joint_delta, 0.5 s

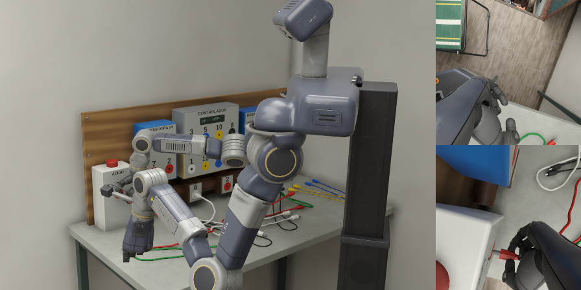R joints 25 61 -55 49 40 -78 161, 691 -256 120, 70 29 -65, -49 -47 -74, 1, tips 14 37 105, 18 60 107, 7 45 63, -10 43 56, -22 42 51. L joints 25 27 -50 100 21 -97 144, 497 70 131, 44 -67 -60, 9 -63 77, 13, tips 17 -27 106, 17 -67 108, 6 -43 74, -10 -40 66, -22 -39 59. Torso joints 644. Base. Camera -107 1265 769, 27 -93 -26, -96 -29 1

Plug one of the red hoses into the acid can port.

R522485476558498486530499t508527480i507471478m500500500r500500500l500500500 L502496499504498500499501t500500500i500500500m500500500l501500500 B501500500
